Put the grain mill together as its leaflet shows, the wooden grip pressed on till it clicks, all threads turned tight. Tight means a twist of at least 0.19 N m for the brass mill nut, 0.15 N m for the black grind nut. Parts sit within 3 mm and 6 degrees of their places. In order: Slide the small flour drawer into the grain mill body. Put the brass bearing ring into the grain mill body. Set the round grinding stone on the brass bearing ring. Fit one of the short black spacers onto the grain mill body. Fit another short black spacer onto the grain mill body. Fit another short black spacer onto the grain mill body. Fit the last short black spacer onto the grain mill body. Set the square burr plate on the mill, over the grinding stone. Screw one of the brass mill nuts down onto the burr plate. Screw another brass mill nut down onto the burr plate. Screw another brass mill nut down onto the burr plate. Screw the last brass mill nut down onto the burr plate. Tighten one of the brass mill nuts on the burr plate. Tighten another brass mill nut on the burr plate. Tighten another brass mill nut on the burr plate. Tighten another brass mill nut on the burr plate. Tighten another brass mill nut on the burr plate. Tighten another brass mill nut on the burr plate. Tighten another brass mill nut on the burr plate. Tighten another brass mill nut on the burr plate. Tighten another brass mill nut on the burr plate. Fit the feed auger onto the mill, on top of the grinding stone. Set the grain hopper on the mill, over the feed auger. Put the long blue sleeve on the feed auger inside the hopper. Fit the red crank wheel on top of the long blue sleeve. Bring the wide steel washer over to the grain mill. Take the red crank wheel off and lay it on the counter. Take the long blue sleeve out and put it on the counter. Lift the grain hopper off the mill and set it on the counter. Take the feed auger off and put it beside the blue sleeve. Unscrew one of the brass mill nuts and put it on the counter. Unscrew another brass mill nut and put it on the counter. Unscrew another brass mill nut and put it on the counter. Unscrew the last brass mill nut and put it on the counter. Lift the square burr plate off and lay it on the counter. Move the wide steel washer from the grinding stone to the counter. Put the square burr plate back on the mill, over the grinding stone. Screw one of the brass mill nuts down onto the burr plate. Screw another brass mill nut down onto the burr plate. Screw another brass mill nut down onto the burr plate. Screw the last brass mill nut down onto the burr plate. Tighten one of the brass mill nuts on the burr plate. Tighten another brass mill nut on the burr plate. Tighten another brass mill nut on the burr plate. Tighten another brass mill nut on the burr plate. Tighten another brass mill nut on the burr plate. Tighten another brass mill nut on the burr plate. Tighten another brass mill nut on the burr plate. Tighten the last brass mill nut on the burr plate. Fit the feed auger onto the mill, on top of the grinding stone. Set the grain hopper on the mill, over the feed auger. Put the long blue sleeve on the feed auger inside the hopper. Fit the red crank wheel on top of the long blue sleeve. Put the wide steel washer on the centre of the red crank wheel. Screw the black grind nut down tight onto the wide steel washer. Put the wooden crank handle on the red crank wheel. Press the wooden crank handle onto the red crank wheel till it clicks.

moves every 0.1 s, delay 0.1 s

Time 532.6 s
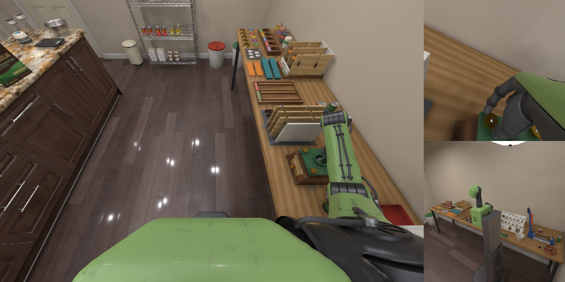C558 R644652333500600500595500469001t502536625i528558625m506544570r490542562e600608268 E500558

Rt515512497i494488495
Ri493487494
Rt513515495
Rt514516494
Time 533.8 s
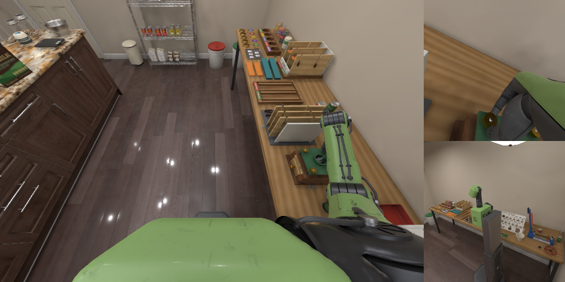C558 R644653333500600500595500469008t510531624i516563625m506544570r490542562e601608269 E500558

hold
hold
hold
hold
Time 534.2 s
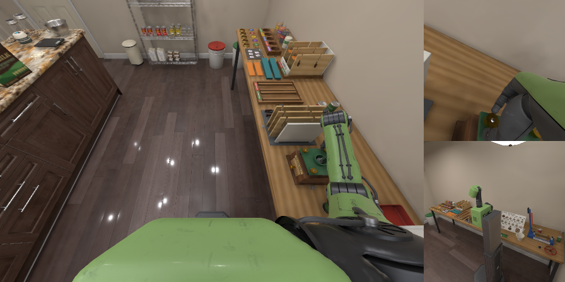C558 R644652333500600500595500469015t515526624i515569625m506544570r490542562e600608268 E500558

Rm500500502r500499502
Rr500498504
Ri500501500m500499504
Rt500504500i500497500
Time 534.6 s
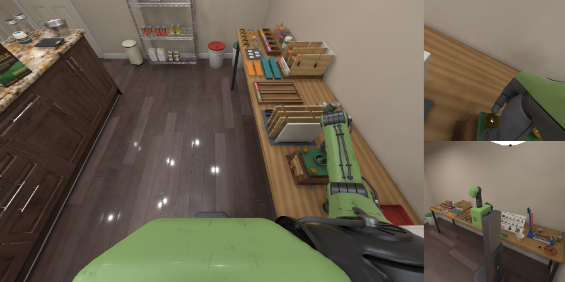C558 R644652333500600500595500469016t515526624i515569625m506544571r490540565e600608268 E500558

hold
hold
Rt500498500i500496500
hold
Ri500496500
